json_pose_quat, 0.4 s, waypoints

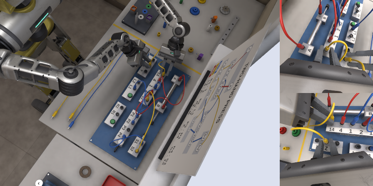R 493 181 69, 60 22 -77, 33 -94 -1, 19. L 580 184 73, 10 -63 -77, -99 -16 0, 21. Base. Camera 649 -335 1163, -10 32 -94, 86 50 8
{"right": {"position": [0.493, 0.181, 0.069], "rotation": [0.060, -0.927, -0.156, -0.335], "gripper": 0.019}, "left": {"position": [0.580, 0.184, 0.073], "rotation": [0.218, 0.716, -0.611, 0.258], "gripper": 0.021}, "base": [0.000, 0.000, 0.000]}

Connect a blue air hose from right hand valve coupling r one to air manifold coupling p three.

{"right": {"position": [0.491, 0.181, 0.073], "rotation": [0.056, -0.928, -0.154, -0.334], "gripper": 0.026}, "left": {"position": [0.578, 0.185, 0.074], "rotation": [0.221, 0.716, -0.611, 0.254], "gripper": 0.026}}
